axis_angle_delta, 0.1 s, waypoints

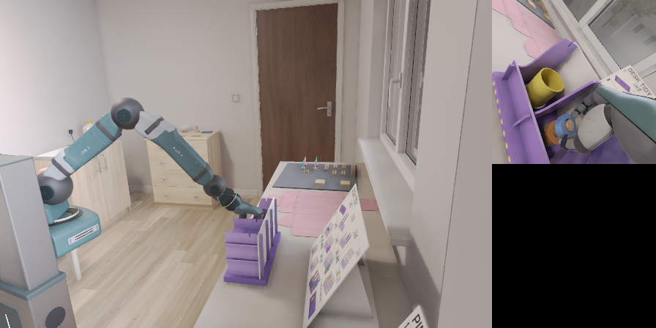R 407 -539 92, -4 -14 -99, 64 -76 8, 23, tips 16 21 124, 16 73 125, 7 44 63. Base. Camera -577 -1022 669, 86 44 -28, 44 -90 -5

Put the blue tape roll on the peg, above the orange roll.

position: -0.1 0.2 -1.6; rotation: 0.23 0.77 0.59 0.7; gripper: 0.8; thumb: 0.1 1.4 -0.3; index: 0.1 -1.3 -0.3; middle: 0.0 0.0 0.0
base: 0.0 0.0 0.1
